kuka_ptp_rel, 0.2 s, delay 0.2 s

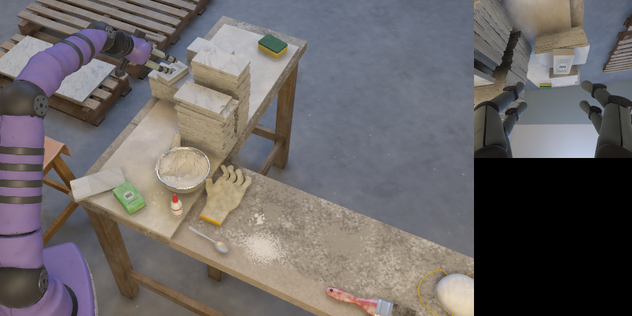R joints -70 42 -17 68 -18 34 -48, 497 612 230, 60 36 -72, -51 86 0, 89, tips 19 -53 147, 18 53 147, -18 53 147, -18 -53 147. Torso joints 406. Camera 355 -618 1245, 19 60 -78, 95 -31 -1

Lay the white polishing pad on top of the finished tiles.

PTP_REL {A1 -0.06, A2 0.07, A3 -0.02, A4 -0.12, A5 0.00, A6 0.08, A7 0.06}
GRIP(89.9)
